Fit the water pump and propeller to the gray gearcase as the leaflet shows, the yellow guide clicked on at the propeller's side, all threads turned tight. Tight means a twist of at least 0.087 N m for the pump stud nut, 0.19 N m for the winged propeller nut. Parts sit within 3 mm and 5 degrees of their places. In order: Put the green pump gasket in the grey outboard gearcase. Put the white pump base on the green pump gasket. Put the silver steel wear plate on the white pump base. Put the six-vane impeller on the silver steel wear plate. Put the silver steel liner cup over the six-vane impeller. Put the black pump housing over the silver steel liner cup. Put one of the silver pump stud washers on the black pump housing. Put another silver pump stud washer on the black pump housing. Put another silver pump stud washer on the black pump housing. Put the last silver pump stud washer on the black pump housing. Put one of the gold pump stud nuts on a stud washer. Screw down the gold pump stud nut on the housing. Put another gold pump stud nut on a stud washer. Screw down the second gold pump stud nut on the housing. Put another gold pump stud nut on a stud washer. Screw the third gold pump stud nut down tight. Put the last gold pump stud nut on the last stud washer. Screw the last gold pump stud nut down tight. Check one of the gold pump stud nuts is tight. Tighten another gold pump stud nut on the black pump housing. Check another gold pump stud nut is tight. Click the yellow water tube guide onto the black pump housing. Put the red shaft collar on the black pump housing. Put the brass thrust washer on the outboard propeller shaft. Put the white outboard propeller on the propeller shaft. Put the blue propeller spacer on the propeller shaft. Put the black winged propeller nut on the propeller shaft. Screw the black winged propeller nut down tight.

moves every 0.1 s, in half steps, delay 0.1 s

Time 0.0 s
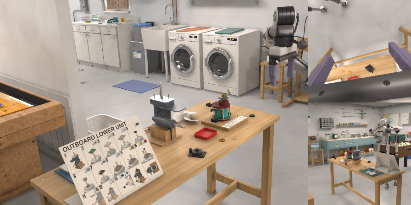C520 R614599563500600501424500435110e631583641

hold
B500501500
B501503500
B503506500
B505509500
B506512500
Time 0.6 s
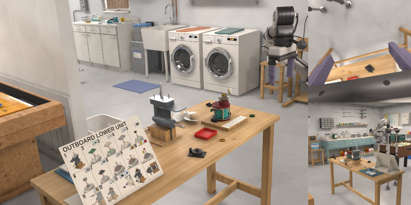C520 R613599562500600501424500435110e630583641

B507515500
B508518500
B510521500
B511524500
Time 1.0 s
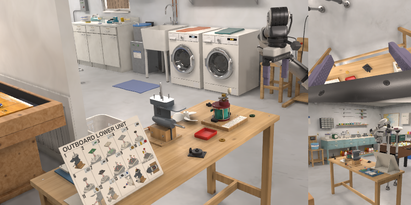C520 R607599561500600501424500435110e624583639

B512526500
B513529501
B515531501
B516534500
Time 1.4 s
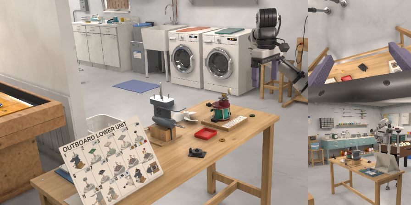C520 R596599557500600501424500435110e613583636

B517536500
B517538500
B518539500
B519541500
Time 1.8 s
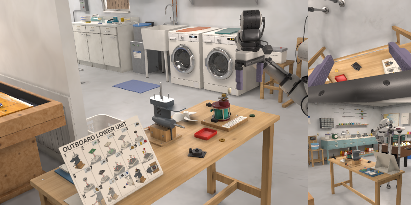C520 R580599553500600501424500434110e597583631

B520543501
B521544501
B521545500
B522546500
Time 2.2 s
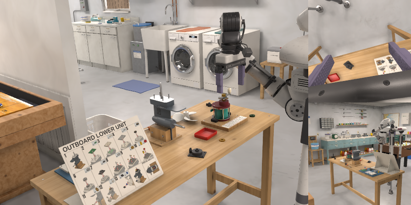C520 R561599547500600501425500434110e579583626

B522547500
B522548501
B522548500
B523548500
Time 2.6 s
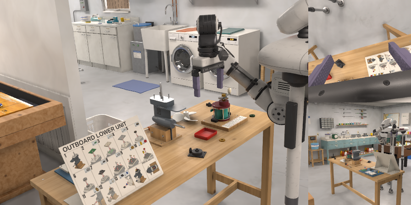C520 R541599541500600501425500434110e558583620

B523548500
B522548501
B522548501
B522547500
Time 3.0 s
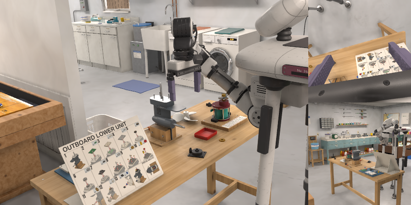C520 R520599535500600501425500434110e537583614

B522546500
B521545500
B520544501
B519543501
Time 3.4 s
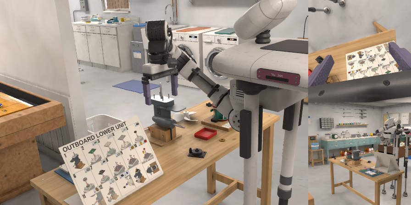C520 R499599529500600501425500434110e516583608

B519541500
B519539500
B518537500
B516535500
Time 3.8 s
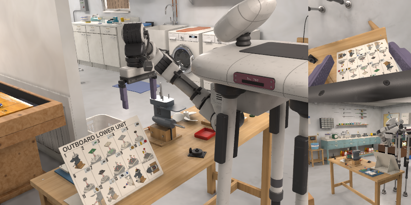C520 R479599523500600501425501434110e494583601

B515533500
B514531501
B513529501
B512526500
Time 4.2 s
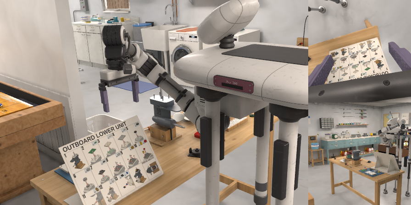C520 R467599519500600501425501434110e483583598

B511523500
B510520500
B508518500
B507515500
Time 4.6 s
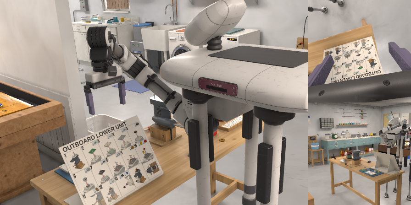C520 R456599516500600501425501434110e473583594

B505512500
B504508500
B503505500
hold
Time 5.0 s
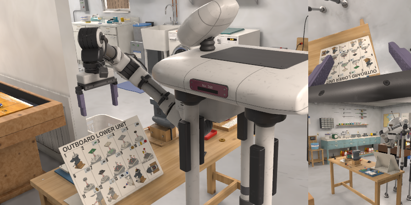C520 R451599514500600501425501434110e467583593

hold
hold
hold
R500492500e500492500
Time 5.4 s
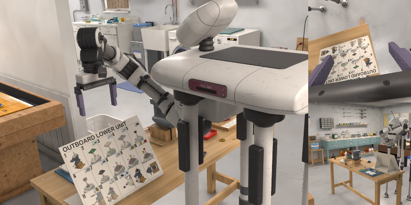C520 R450599514500600501425500434110e467583593

R500476500e500476500
R500458500e500460498
R500448500e501452496
R500446500e503452496
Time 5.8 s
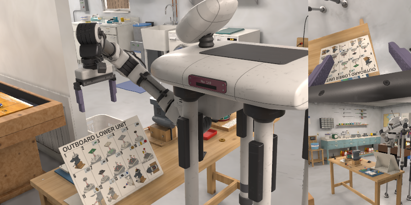C520 R450594514500600501425500434110e467578593

R500454500e500456498
R500466500e497462504
R500482500e497474506
hold
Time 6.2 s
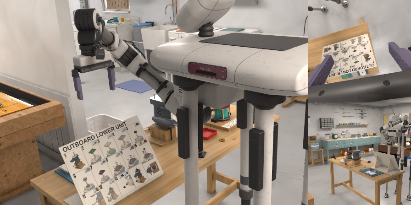C520 R450584514500600501425500434110e467569592

hold
hold
hold
R498502512500504500470
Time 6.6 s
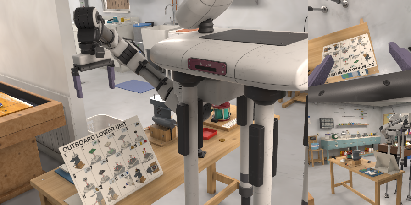C520 R450584514500600501425500434110e467568593

R494508529500510500500
R488526559500532500500
R483542584500552500500
R480556604500564500500
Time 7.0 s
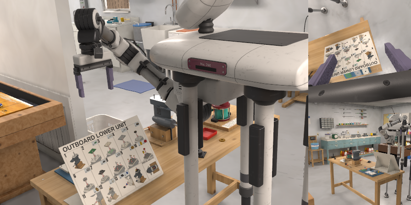C520 R449586520500600501419500442089e469569598

R477562612500566500500
R477566612500564500500
R477566612500560500500
R479568610500558500500
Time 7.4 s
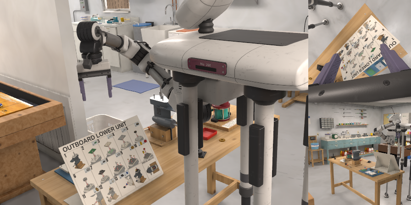C520 R444599542500600500401500484080e481576617

R480570608500560500500
R480572608500566500500
R478574608500570500500
R478574606502570500500
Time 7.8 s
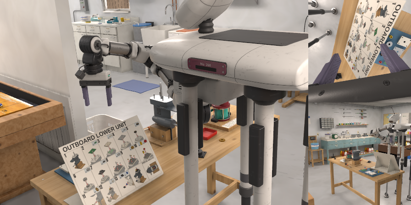C520 R439613565500600500404500528080e496583631

R480574606502570500500
R480574606500568500500
R478576606500566500500
R478578604500564500500
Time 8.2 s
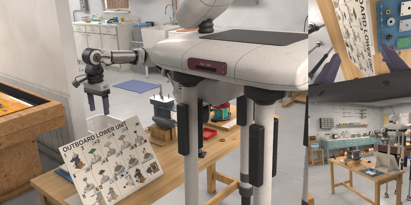C520 R435629587501600500429501571080e508589638

R478578604502564500500
R480576604502564502500
R480576604502566502500
R478576604500566500500
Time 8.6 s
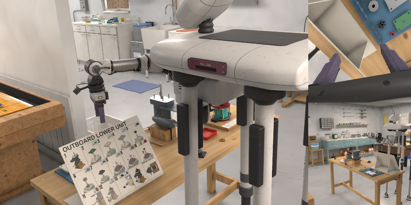C520 R430645608500600500469500595080e515595641

R478576604500564500500
R478576604500564500500
R478578604502564500500
R478578604502564500500
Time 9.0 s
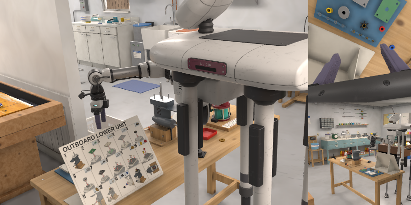C520 R426661630501600499515501599080e516602643

R478576602502564500500
R479572594500564502500
R481568580502558502500
R487558555502538500500
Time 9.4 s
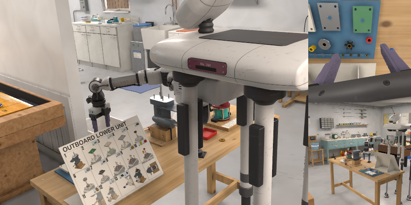C520 R421677651500600499558500581080e512610644

R492546531
R494524511
R497510504
hold
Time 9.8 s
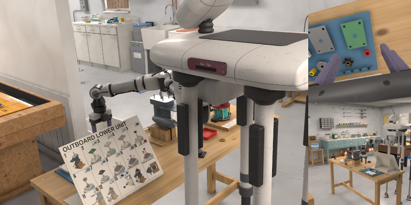C520 R420687659500600500571500570080e508615644

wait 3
R498498500
hold
hold
R500498500
hold
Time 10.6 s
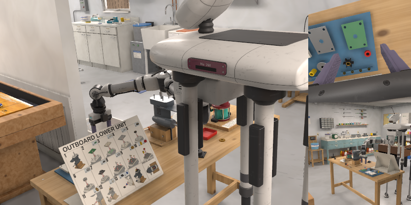C520 R419686659500600500571500571080e508615643

hold
R500500498e496490499
Re491462495
Re487436488
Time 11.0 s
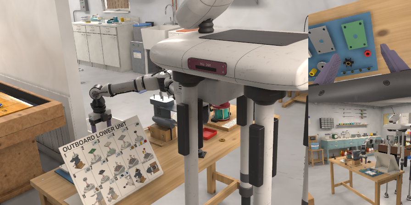C520 R419686659500600500571500571080e508615643

R500500500e480428483
R500500500e477430479
Re473436476
Re473442474
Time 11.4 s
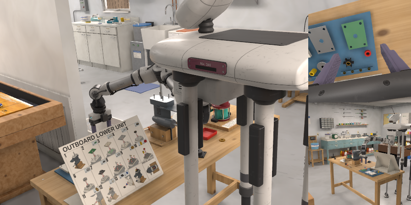C520 R419686659500600500571500571080e504601640

Re469444472
Re468450470
Re477468479
hold
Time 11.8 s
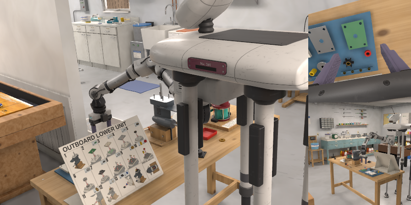C520 R419686659500600500571500571080e498590635

hold
hold
hold
R503528490e507520511
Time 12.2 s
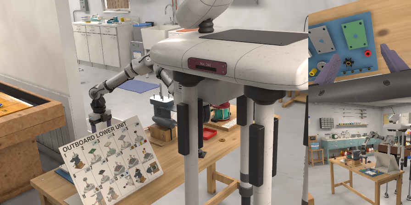C520 R419686659500600500571500571080e497588633

R507556481e513544522
R508582471498502500500e516566528
R506588471e518578529
R505576476500502500500e515570522
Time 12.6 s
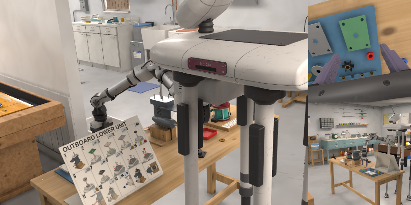C520 R421698655500600500571500570080e499596637

R504554488e506550513
R501528496
R500510498
hold
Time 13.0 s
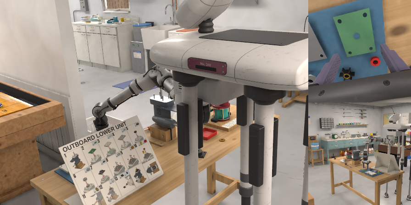C520 R421708653500600500572500570080e500607640

hold
R502510500
R504520501
R502522500
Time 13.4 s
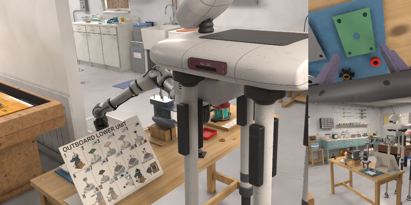C520 R421710652500600500572500570080e500607640

R500516500
R500508500
hold
hold
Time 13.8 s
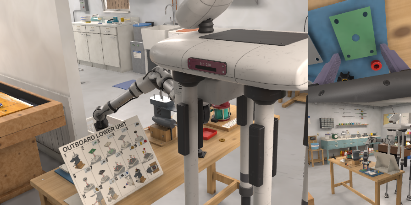C520 R422712652500600500572500570080e500609640

R500500500500500500496
hold
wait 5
R500500500500500500496
hold
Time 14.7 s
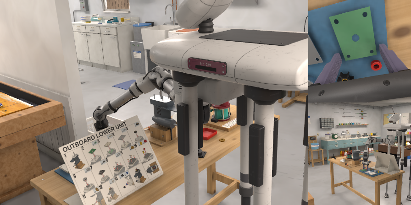C520 R422712652500600500572500570072e500609640

R500500500500500500496
hold
R500500500500500500496
hold
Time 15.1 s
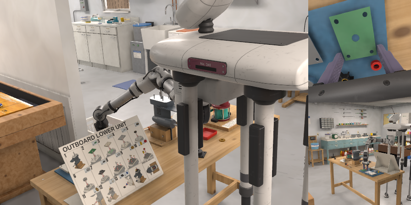C520 R422712652500600500572500570064e500609640

R500500500500500500496
hold
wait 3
R508470503
R517438506
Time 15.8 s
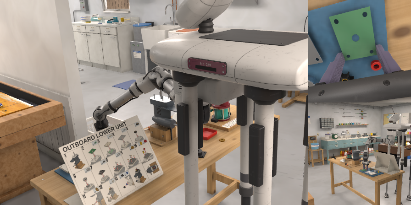C520 R422712652500600500572500570063e500609640

R540408515
R562398520e578440506
R577392526e598448507
R581394529e606466506
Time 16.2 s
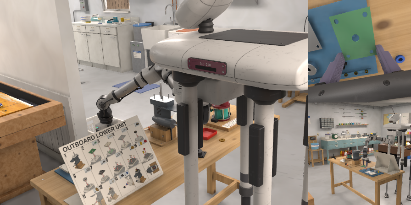C520 R429696655500600500572500570063e510598641

R581394529e607472500
R581394529e601484497
R581394529500500500500e598494495
R581394529e590500492
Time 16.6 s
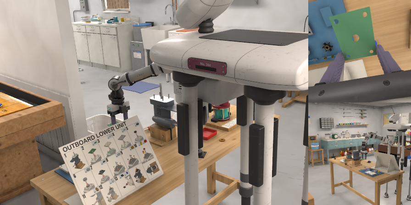C520 R446674661500600500572500570063e532592641

R581396529e580496486
R581396529e572502487
R581394529498498500500e565494482
R581396529e556476475
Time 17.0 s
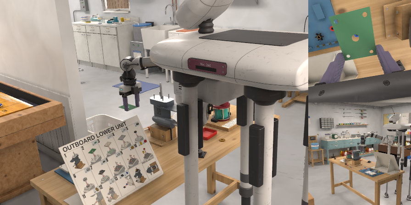C520 R462652667500600500571500570063e549591639

R577400528e544464472
R569408525500500498500e536466472
R554430519
R539454513
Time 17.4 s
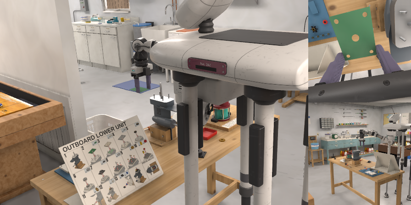C520 R478632673500600500571500571063e560586634

R521476507
hold
hold
hold
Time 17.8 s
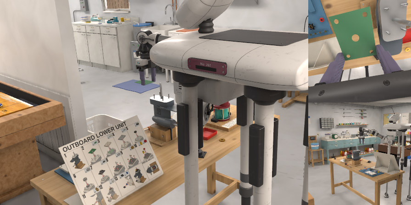C520 R483625674500600500571500571063e562583632

hold
hold
R500502502
hold
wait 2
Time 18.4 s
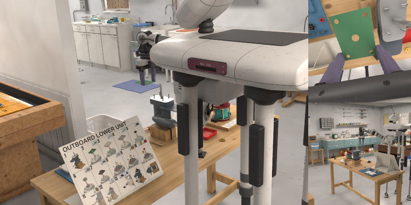C520 R483625675500600500571500571063e562584632

R516502514
R538502531
R562504553
R574504564
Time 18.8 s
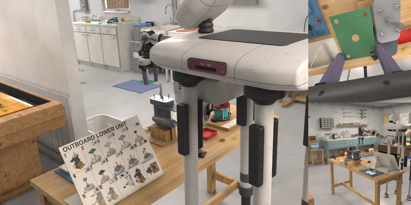C520 R488626679500600500571500571063e563584631

R574506564
R565510555
R543520538
R524526519
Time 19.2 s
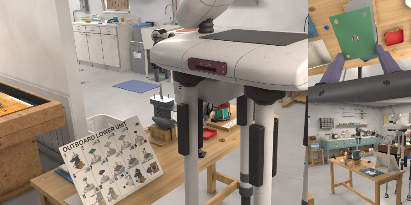C520 R502627691500600499571501571063e567587631

R507520507
R502508502500498498500
hold
hold
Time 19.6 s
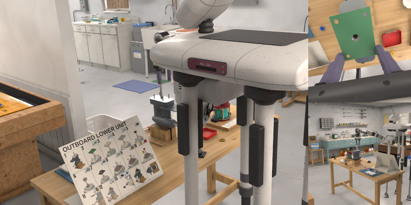C520 R504631693501600500570500571063e568589631

R498506498
R498512498
R500516500
R500514500
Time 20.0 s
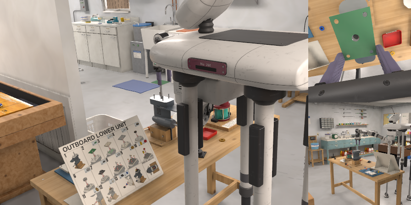C520 R503632693501600500570500571063e568590631

R500508500
hold
R500500500
hold
R500504500
R500518500
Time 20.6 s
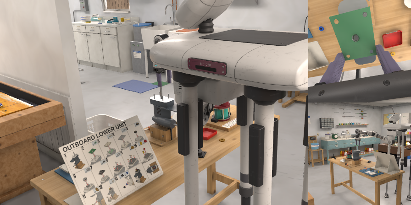C520 R503634693501600500570500571063e569590632

R500534500
R500546500
R500548500
R500540500
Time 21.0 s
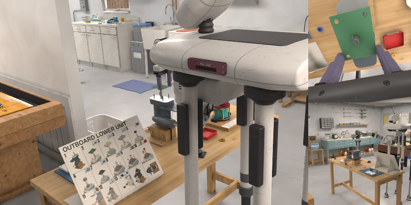C520 R503640693501600500570500571063e570593632

R500528500
R500514500
hold
R500500500
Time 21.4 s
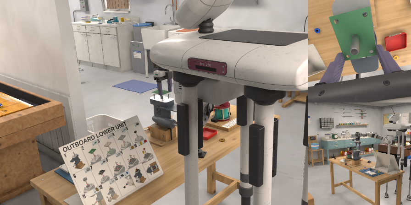C520 R503646693501600500570500571063e571596632

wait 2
R500506500
R502514500500502500500
R502516500
R500514500
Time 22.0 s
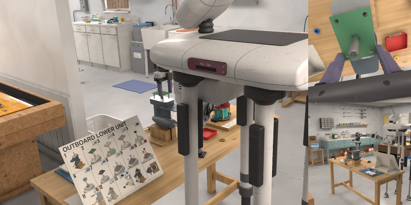C520 R504648693501600500571500571063e571597633

R500508500
hold
hold
hold
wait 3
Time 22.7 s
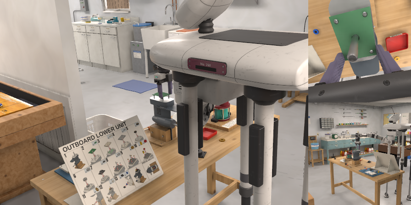C520 R504649693501600500571500571063e571598633

R500498498
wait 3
R502514498
R502526498
R502530498500500500500
R500524498500500500511
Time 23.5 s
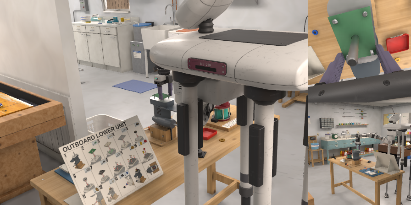C520 R504652693501600500571499571063e572599633

R502516498
hold
R502502500
hold
